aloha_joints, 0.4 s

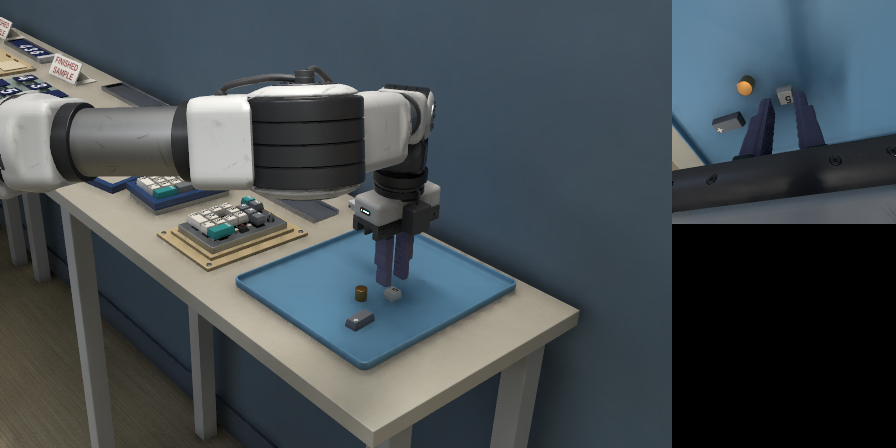R joints 48 99 -104 100 -83 75 -53, 757 0 42, 0 0 -100, 98 21 0, 21. Torso joints 626. Base. Camera 225 -798 593, 43 78 -45, 88 -47 3
[0.839, 1.728, -1.812, 1.737, -1.448, 1.310, -0.920, 0.19, 0.626, 0.000, 0.000, 0.000]

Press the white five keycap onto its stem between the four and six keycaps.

[0.836, 1.716, -1.823, 1.726, -1.459, 1.301, -0.926, 0.19, 0.626, 0.000, 0.000, 0.000]
